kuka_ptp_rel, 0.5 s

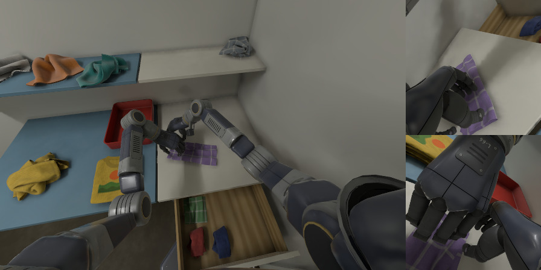R joints 2 50 -40 49 59 -65 -52, 589 28 817, 1 3 -100, 31 95 3, 37, tips 15 21 125, 21 73 125, 4 73 125, -12 74 122, -28 76 109. L joints -12 37 12 63 32 -104 -101, 506 54 818, 7 -6 -100, 31 95 -3, 37, tips 15 -21 124, 21 -73 126, 4 -73 125, -13 -74 121, -28 -76 109. Torso joints 586. Base. Head -10 52. Camera 113 -17 1440, 60 -10 -79, -17 -98 0

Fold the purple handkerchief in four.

R: PTP_REL {A1 -1.07, A2 -0.92, A3 0.58, A4 -3.37, A5 0.60, A6 2.74, A7 -2.98}
L: PTP_REL {A1 0.41, A2 -0.89, A3 -0.25, A4 -3.07, A5 -0.16, A6 3.15, A7 -2.36}
L: GRIP(37.6)
